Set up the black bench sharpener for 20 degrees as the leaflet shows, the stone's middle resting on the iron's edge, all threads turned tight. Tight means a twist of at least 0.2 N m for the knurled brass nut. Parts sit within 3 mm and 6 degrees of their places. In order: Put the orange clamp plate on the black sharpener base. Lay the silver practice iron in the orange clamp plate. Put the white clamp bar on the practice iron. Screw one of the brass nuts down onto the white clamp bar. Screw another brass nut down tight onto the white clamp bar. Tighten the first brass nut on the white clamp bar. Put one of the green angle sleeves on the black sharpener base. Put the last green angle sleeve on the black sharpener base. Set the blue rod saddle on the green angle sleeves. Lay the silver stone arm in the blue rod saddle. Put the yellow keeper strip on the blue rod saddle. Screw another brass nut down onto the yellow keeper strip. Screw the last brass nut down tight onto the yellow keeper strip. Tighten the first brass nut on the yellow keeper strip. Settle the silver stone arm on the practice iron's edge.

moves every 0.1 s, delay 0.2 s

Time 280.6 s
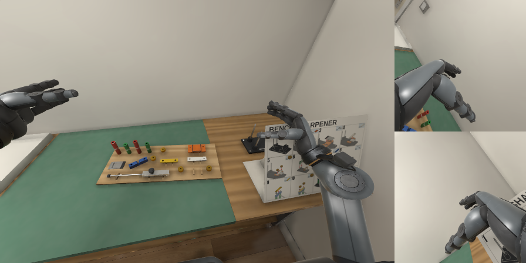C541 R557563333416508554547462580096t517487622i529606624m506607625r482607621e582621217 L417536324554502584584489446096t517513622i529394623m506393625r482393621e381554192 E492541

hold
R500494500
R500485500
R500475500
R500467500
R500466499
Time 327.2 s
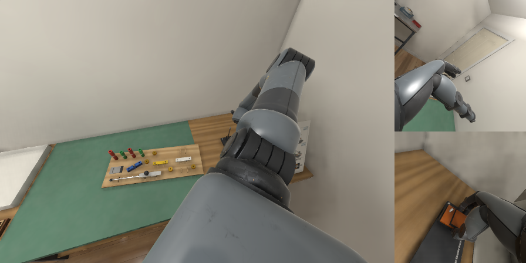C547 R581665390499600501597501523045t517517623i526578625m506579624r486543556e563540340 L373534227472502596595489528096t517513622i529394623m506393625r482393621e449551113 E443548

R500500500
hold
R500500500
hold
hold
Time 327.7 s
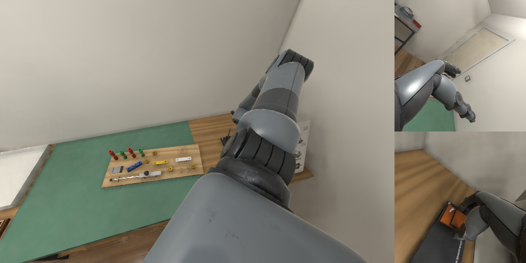C547 R581666390499600501597501523045t517517623i526578625m506579624r486543556e563541340 L373534227472502596595489528096t517513622i529394623m506393625r482393621e449551113 E443548

hold
Rt503517497i499487498
Rt502508499i499494499m500498500
Rt500499500i500501500m500501500
hold
Rt500499500i500501500m500502500
Rt500498500i500502500m500502500
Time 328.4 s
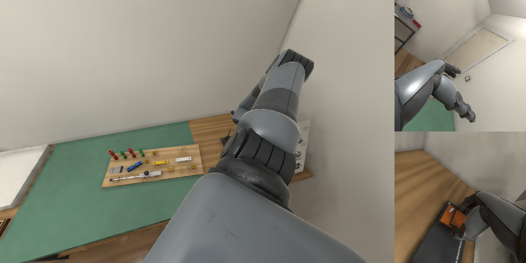C547 R581666390499600501597501523047t517516623i526579625m506580624r486543556e563541340 L373534227472502596595489528096t517513622i529394623m506393625r482393621e449551113 E443548

Rt500497500i500503500m500504500
Rt500490500i501509500m500509500r500498504
Ri501507500m500506500r500499505
Rt500494500m500503500r500499505
Rr500499506
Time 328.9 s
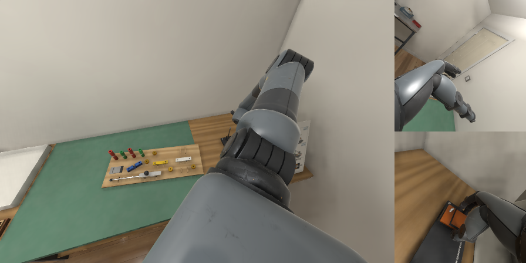C547 R581666390499600501597501523056t517511624i527583625m506585624r486542557e563541340 L373534227472502596595489528096t517513622i529394623m506393625r482393621e449551113 E443548

R500499500r500499505
Rr500499504
R500498500r500500502
R500496500
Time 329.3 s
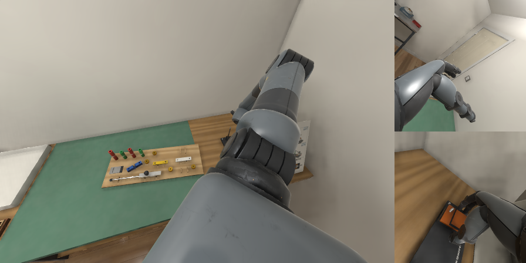C547 R581665390499600501597501523066t517505624i527588625m506588624r487541564e563541340 L373534227472502596595489528096t517513622i529394623m506393625r482393621e449551113 E443548

R500491500r500500501
R500484500
R500477500
R500473499
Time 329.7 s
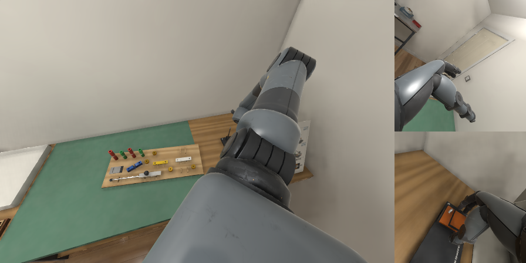C547 R581663390499600501597501524066t517505624i527588625m506588624r487540566e563539340 L373534227472502596595489528096t517513622i529394623m506393625r482393621e449551113 E443548

R500479499
R500491500
hold
hold
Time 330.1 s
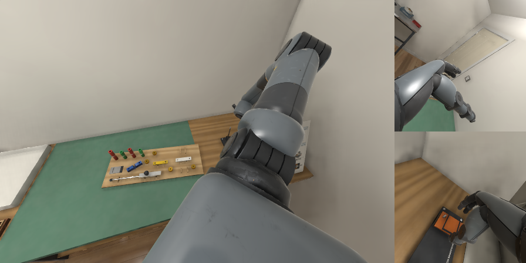C547 R581653390499600501597501524066t517505624i527588625m506588624r487540567e564531337 L373534227472502596595489528096t517513622i529394623m506393625r482393621e449551113 E443548

hold
hold
hold
Rt500498500i500503500m500493499
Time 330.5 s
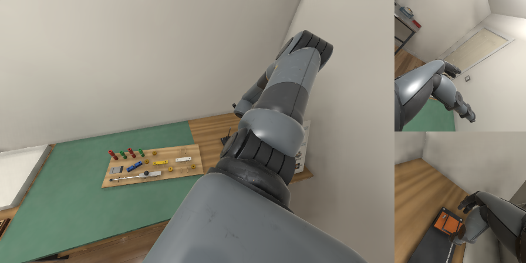C547 R581653390499600501597501524066t517505624i527588625m506588624r487540567e564531336 L373534227472502596595489528096t517513622i529394623m506393625r482393621e449551113 E443548

Rt500492501i501509501m500478490
Rt500486499i501513500m500460470
Rt500485498i501513499m500464456
Ri501508498m500480464
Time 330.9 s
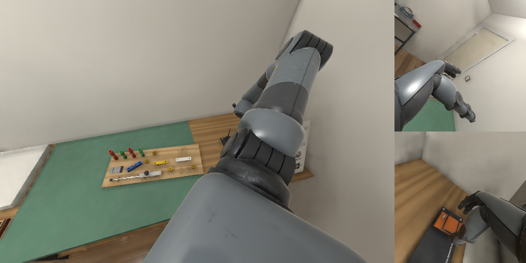C547 R581653391499600501597501523067t516503624i528592625m506579622r487540567e564531337 L373534227472502596595489528096t517513622i529394623m506393625r482393621e449551113 E443548

hold
Rm500499493
Rt501499500
R499497500t500502501i499492502
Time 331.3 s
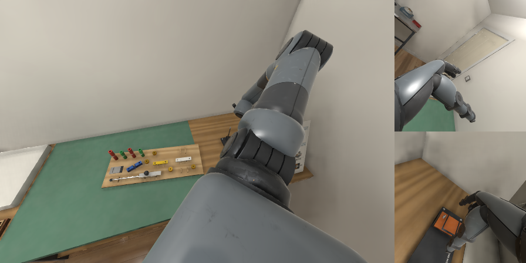C547 R581653390499600501597501523070t516488622i529604624m506544578r487540567e564531337 L373534227472502596595489528096t517513622i529394623m506393625r482393621e449551113 E443548

R497486499501500500500t501508502i499486502
R491475498503500500500t500512501i499485498
R477473495506499500500t500510501i499489495
R463477492510499500500t500510498i500490489
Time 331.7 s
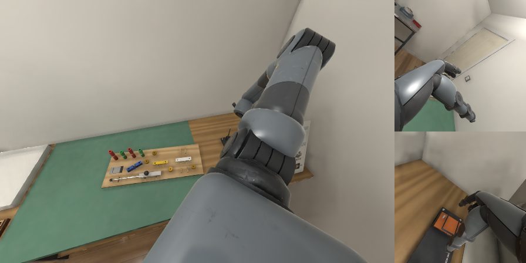C547 R580650390499600502597501524064t517490623i528597625m506544575r487540567e564528335 L373534227472502596595489528096t517513622i529394623m506393625r482393621e449551113 E443548

R453486491512499501500t500511492i499489487
R448495490514498500500t500512486i500496493
R447500490515498500500t500510486i500497494
R446502491515498501500t500503499i500499499
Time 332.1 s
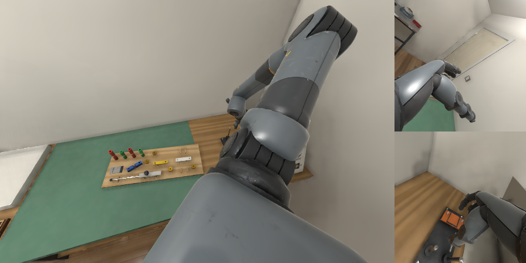C547 R566641388497599516597499525041t517505622i527580615m506544575r487540567e564521332 L373534227472502596595489528096t517513622i529394623m506393625r482393621e449551113 E443548

R446501491515498500500t500503503i499492496m500500498r500500498
R447501490514498500500t500500499i500501500m500501500r500499500
R446501490512497500500t501505495i500497499m500500499r500500499
R446501489510496500500t500498496i500503500m500500501r500500501
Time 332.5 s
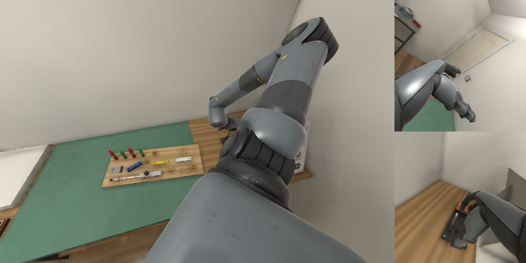C547 R542640384496593538596493527030t517514614i527576610m506544575r487540566e563527336 L373534227472502596595489528096t517513622i529394623m506393625r482393621e449551113 E443548

R447501488507494499500t500498500i500500499
R448501488504493498500t499499498i500502500
R448501486500491498500t500501498e480527513
R448500486497489499500e478523511
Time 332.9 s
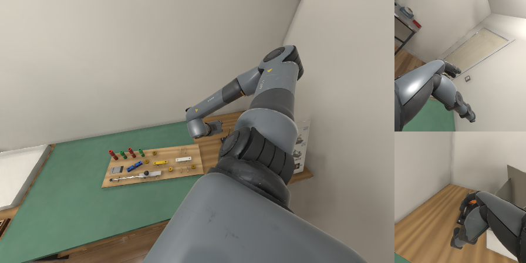C547 R518640379493586551594488532029t518515610i527576609m506544575r487540566e557541343 L373534227472502596595489528096t517513622i529394623m506393625r482393621e449551113 E443548

R448500486497489499500e476521510
R449500485496489498500e476521509
R449500486496488498500
R448500486496488499500
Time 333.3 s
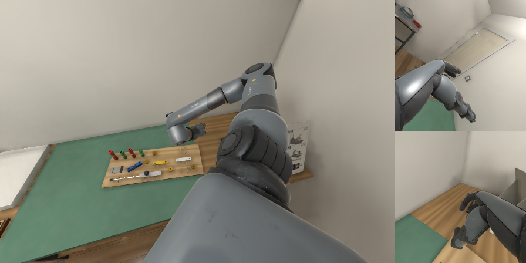C547 R495641372488587548588487546028t517516608i527577609m506544575r487540567e548553348 L373534227472502596595489528096t517513622i529394623m506393625r482393621e449551113 E443548

R449499486497488499500
R449499485497488500500
R449500485497488500500
R449500485497488500500e464508500
